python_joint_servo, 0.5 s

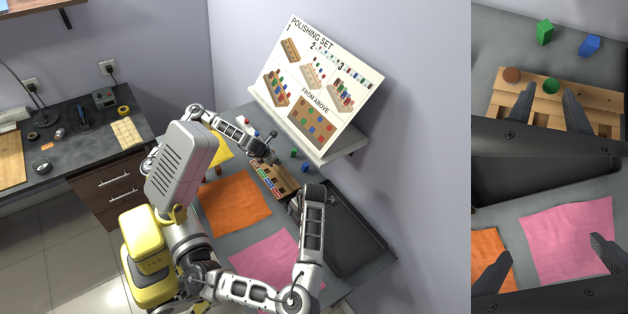R joints 132 48 -109 101 -61 98 -130, 408 -225 968, 0 0 -100, 0 -100 0, 110. L joints 99 37 -94 105 -118 76 -107, 549 125 863, 60 0 -80, 0 -100 1, 38. Torso joints 237. Base. Camera 11 -500 1881, 30 55 -78, 88 -48 -1
right.servo_j([2.305, 0.840, -1.908, 1.762, -1.063, 1.707, -2.267])
right.gripper.move(0.110)
left.servo_j([1.731, 0.643, -1.639, 1.835, -2.051, 1.335, -1.872])
left.gripper.move(0.038)
torso.move(0.237)
base.move(0.000, 0.000, 0.000)

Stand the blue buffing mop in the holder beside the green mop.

left.servo_j([1.745, 0.649, -1.630, 1.852, -2.035, 1.354, -1.870])
